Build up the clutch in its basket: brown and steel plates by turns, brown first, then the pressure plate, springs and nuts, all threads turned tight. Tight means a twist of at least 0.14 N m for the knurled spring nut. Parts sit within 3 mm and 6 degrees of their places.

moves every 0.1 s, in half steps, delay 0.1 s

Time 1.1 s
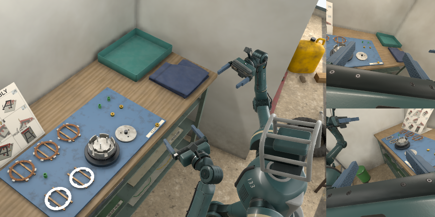C546 R602760546423522440440503580110e668819571 L541749452454513588586481548110e552800359

hold
R500498500 L500498500
R500490500e500490500 L500490500e500490500
R500480500e500480500 L500480500e500480500
R500470500e498470501 L500470500e500470500
R500462500e503462501 L500462500e499464503
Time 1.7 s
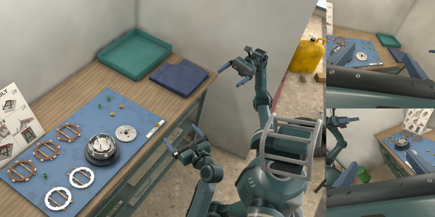C546 R602757546423522440440503580110e668816571 L541747452454513588586481548110e552798359

R500454500e507452501 L500454500e499456503
R500450500e507448501 L502450499e499452503
R500456500e500456500 L500456500e500458500
R500460500e498462501 L500462500e500460500
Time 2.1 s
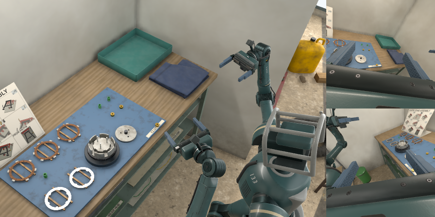C546 R602748546423522440440504580110e669807571 L541738452454513588586481548110e552789359

R500464500e500466500 L500464500e500464500
R500464500e500466500 L500464500e500464500
R500464500e500464500 L500464500e500464500
R500464500e500464500 L500464500e500464500
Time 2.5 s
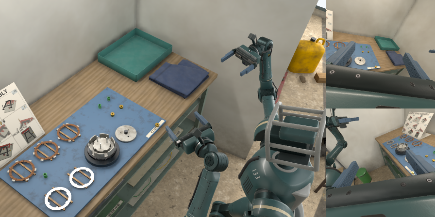C546 R603740546423522440440503580110e669799571 L541730452454513588586481548110e552781359

R500468500e499468498 L500466500e500466500
R500462500e497464499 L500462500e499462498
R500456500e497458499 L500456500e501456497
R500452500e503450501 L500452500e500452500
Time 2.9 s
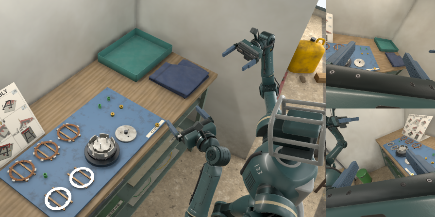C546 R603732547423522440440503580110e669791571 L541722452454513588586481548110e552773359

R500454500e503454501 L500454500e500456500
R500462500e500464500 L500464500e500464500
R500464500e497466499 L500466500e500464500
R500458500e500458500 L500458500e500458500
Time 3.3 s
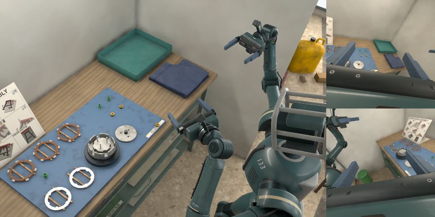C546 R603723546423522440439503580110e669782571 L541713452454513588586481548110e552764359

R500458500e500458500 L500456500e500458500
R500460500e500460500 L500460500e500460500
R500462500e500462500 L500462500e500462500
R500460500e500462500 L500460500e500460500
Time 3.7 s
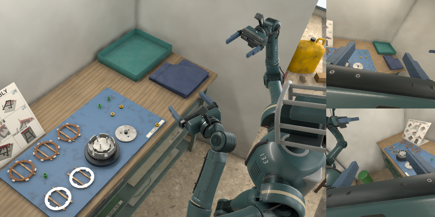C546 R602715546423522440440504580110e669773571 L541704452454513588586481548110e552755359

R500462500e500462500 L500460500e500460500
R500462500e500462500 L500462500e500462500
R500464500e497466499 L500466500e499464498
R500464500e496466500 L500464500e501462497
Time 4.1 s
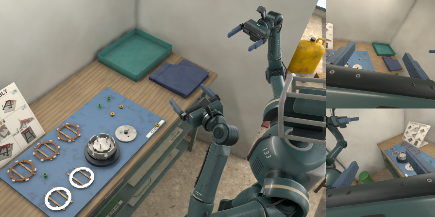C546 R602707547423522440440504580110e669765571 L541697452454513588586481548110e552747359

R500466500e497466499 L500464500e501464497
R500474500e493474499 L500474500e500470496
R500482500e493484499 L500482500e499480498
Le500492500
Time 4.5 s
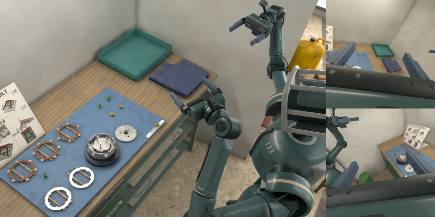C546 R603699547423522440440503580110e668758571 L541689452454513588586481548110e552740359

hold
hold
hold
R500498500
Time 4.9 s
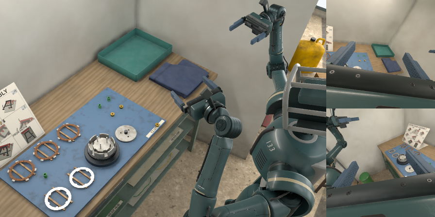C546 R603699547423522440440503580110e667758571 L541688452454513588586481548110e552739359

hold
B504502498
B512506494
B522510490
B531514486
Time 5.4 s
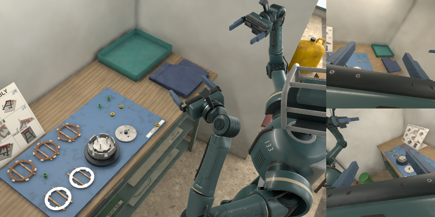C546 R602698547422522441440503580110e666757570 L539688453455513588586481547110e549739359

B539517483
B546520479
B552522476
B557524474
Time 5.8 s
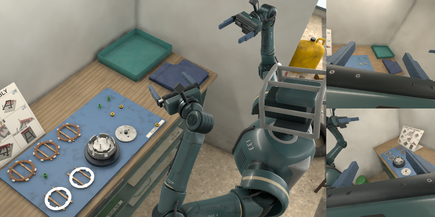C546 R588698547419522446445503583110e656757568 L520688457460513591589481542110e529739363

B561526472
B563527471
B565528470
B565528470
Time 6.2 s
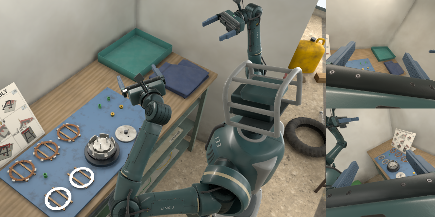C546 R572698549415522451451503587110e639757565 L498688464466513593591481536110e496739370

B564528471
B562527472
B558525474
B552522476
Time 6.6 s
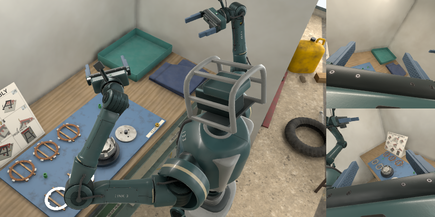C546 R550698554411522460460503591110e621757563 L468688476475513596594481527110e461739382

B546520479
B539517482
B531514485
B523510489
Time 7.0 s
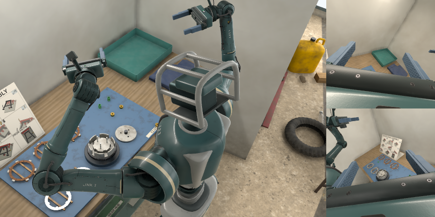C546 R537698558409522465465504594110e607757562 L450688485481513597596481521110e436739392

B514507493
hold
hold
hold
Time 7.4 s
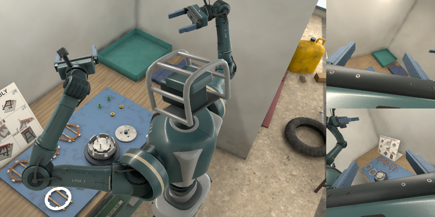C546 R533698559408522467467504594110e603757562 L445688488483513598596481519110e428739396

hold
hold
hold
hold
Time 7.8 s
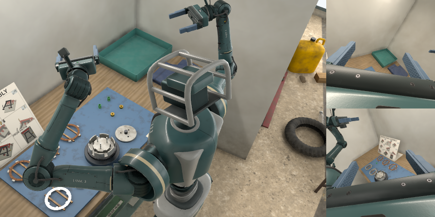C546 R534698559408522467467504594110e603757562 L446688488483513598596481519110e428739396

hold
E504510
E515535
E528566
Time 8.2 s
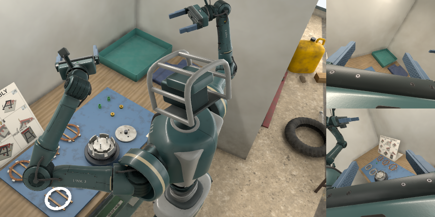C546 R534698559408522467467503594110e603757562 L446688488483513598596481519110e428739396

E538591
E540596
E533578
E521548
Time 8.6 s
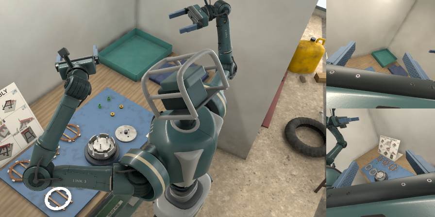C546 R534698559408522467467503594110e603757562 L446688488483513598596481519110e428739396

hold
hold
hold
hold
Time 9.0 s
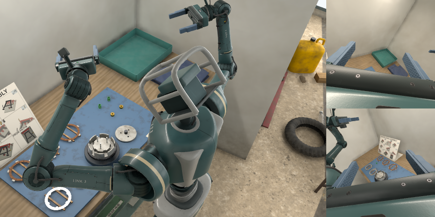C546 R534698559408522467467503594110e603757562 L446688488483513598596481519110e428739396

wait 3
L502502503500502500500
L506506505498506501500
L511510512498512504500
L516514516499518506500e500510500
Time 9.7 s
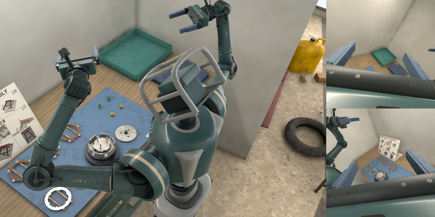C546 R534698559408522467467503594110e603757562 L447689489486513598597482517110e428739396

L519516521499522506500e499512498
L523518523500526507500e499514503
L527518525503530508500e499520506
L530520526507534507500e499524506
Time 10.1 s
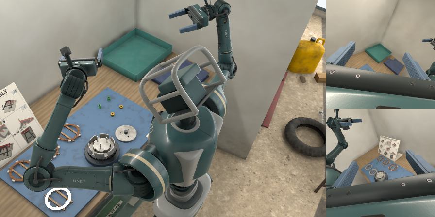C546 R534698559408522467467503594110e603757562 L451692493502513599599487500110e428742396

L528514524511536505500e499524503
L526510524517536503500e501526504
L517504522523532501500e501532504
L509500520528528498500e502536506
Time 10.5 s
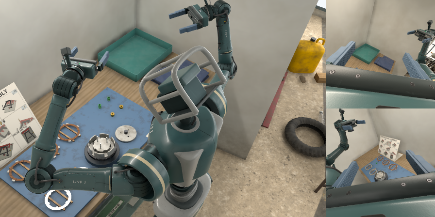C546 R534698559408522467467503594110e603757562 L457695498527504596596491474110e428747397

L495496521533522495500e503536508
L479492522537514490500e503536505
L460496522539504486500e505540504
L436500524539492483500e507542503
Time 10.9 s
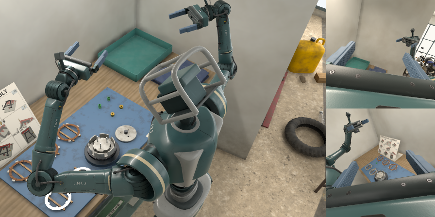C546 R534698559408522467467503594110e603757562 L454694503539480590591495459110e429754399

L416512526535480481500e508542502
L398526528529470478500e509542503
L382548532520460477500e510542500
L372572531510454476500e512542499
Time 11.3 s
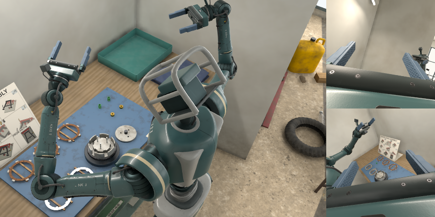C546 R534698559408522467467503594110e603757562 L436698509519455587596489473110e430763399

L366600530498448475500
L365626526484444477500
L375648519474446479500e515540497
L387670511464448479500e516542499
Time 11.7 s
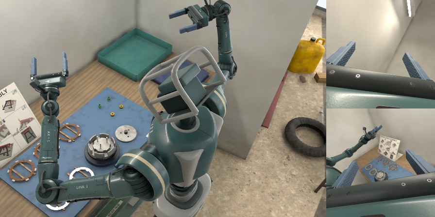C546 R534698559408522467467503594110e603757562 L408720515478459589596473511110e433771399

L404688505453454481500e517538496
L425698496446462481500e517532496
L448698487443470480500e517530496
L468698478440478483500e515530494
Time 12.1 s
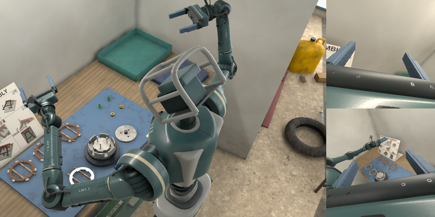C546 R534698559408522467467503594110e603757562 L390755515450489586584470545110e436780398

L485686471441486484500e514526495
L501674466443492483500e514524495
L511654463447498483500e512520497
L521640464453502484500e512518497
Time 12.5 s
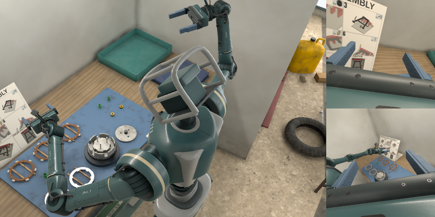C546 R534698559408522467467503594110e603757562 L387799509442535573574486566110e440786397

L525618466459504486500e511514498
L527596469465506488500e509512499
L524572474473506489500e506510498
L520552479480504492500e504508499
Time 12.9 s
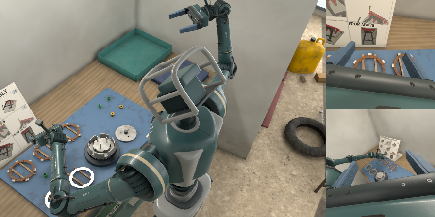C546 R534698559408522467467503594110e603757562 L392822501449560561575497566110e442789397

L513532487487502495500e502504499
L505514494e502502499
L502504499
hold
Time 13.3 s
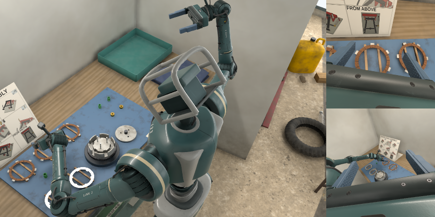C546 R534698559408522467467503594110e603757562 L394828499451566557576500565110e443790396

hold
L500502500500500500460
L498510497500500500460
L496520493500500500460
L496526491500500500463
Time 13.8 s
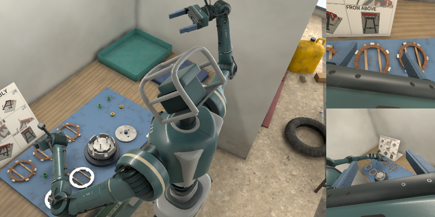C546 R534698559408522467467503594110e603757562 L394829499451566557576500565099e443791396

L497526492
L496526493
L497526495497500499500
L498528494
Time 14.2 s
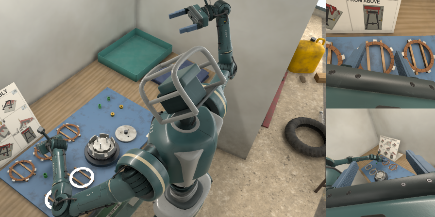C546 R534698559408522467467503594110e603757562 L393834497451566557576500565063e444792396

L499528496
L498528497
L497526499
L500526500
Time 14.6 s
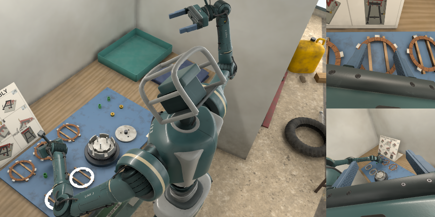C546 R534698559408522467467503594110e603757562 L393840496452567556576501565062e445793396

L502526499
L502516499
L500506500
hold
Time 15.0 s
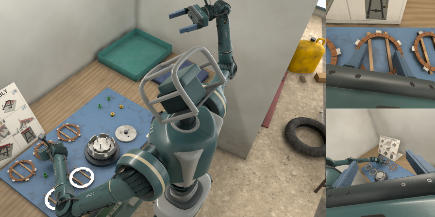C546 R534698559408522467467503594110e603757562 L393845496452567556576501565062e446795397

hold
L500500500500500500511
hold
hold
hold
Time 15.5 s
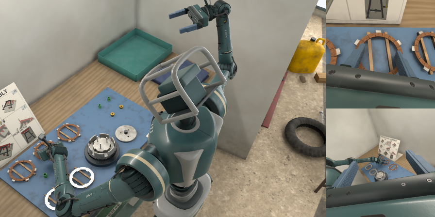C546 R534698559408522467467503594110e603757562 L393845496452567556576501565070e446795397

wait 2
L503476501500504500500
L510452500500510500500
L536436503500514500500
L564434502500518500500
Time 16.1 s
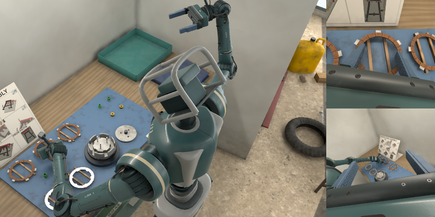C546 R534698559408522467467504594110e603757562 L393840496453567558578501562070e444793395

L584434503502520499500
L592438500502520499500e499492467
L598442501500522500500
L600444502500522500500
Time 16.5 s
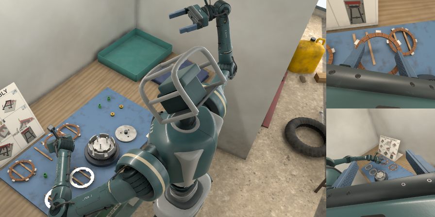C546 R534698559408522467467503594110e603757562 L409827497462567564586500551070e443789388

L600452502500520500500
L608462502500522500500
L610476502500522500500
L610486502502520499500
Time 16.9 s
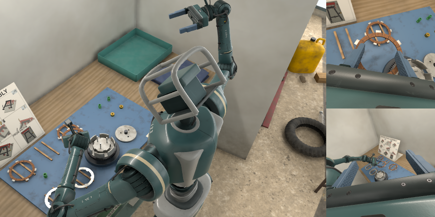C546 R534698559408522467467504594110e603757562 L431817497472567569593501537070e442788385

L603494503502518499500
L588498501500516500500e514522510
L569500502500512500500
L547500502500508500500
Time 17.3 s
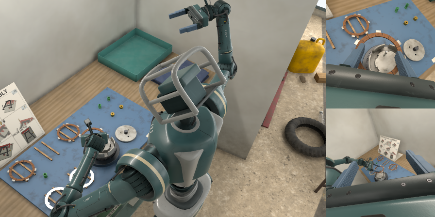C546 R534698559408522467467503594110e603757562 L451815497481566572597500526070e444791386

L527500501
hold
hold
hold
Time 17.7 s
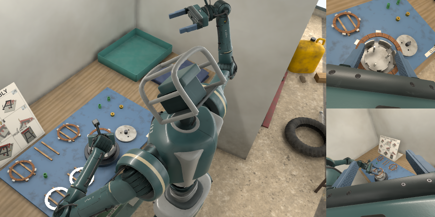C546 R534698559408522467467503594110e603757562 L459815497484567573598501521070e446793388

L499506506500498500500
L501514509500496500500
L503528508
L502536503
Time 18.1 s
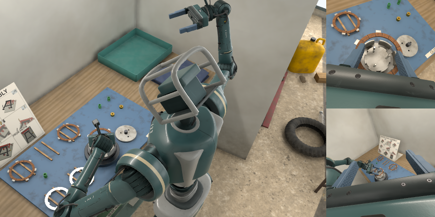C546 R534698559408522467467503594110e603757562 L459817498483567573598501522070e446794389

L500540500
L500536500
L500532500
L502526499
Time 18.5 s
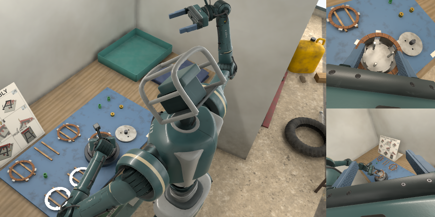C546 R534698559408522467467503594110e603757562 L459824499483567573597501523070e449797388

L500520500
L500516500
hold
hold
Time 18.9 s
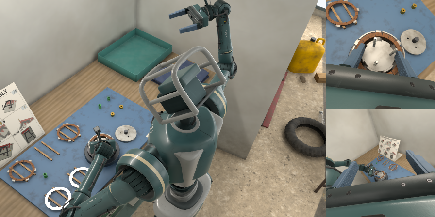C546 R534698559408522467467503594110e603757562 L460828499483567573597501522070e450798387

hold
L498500501500500500493
hold
L500500500
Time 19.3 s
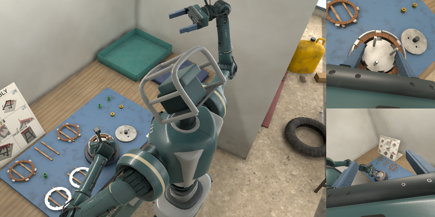C546 R534698559408522467467503594110e603757562 L460829499483567573597501522065e450798387

hold
hold
hold
L500474500500500500497
L500446500
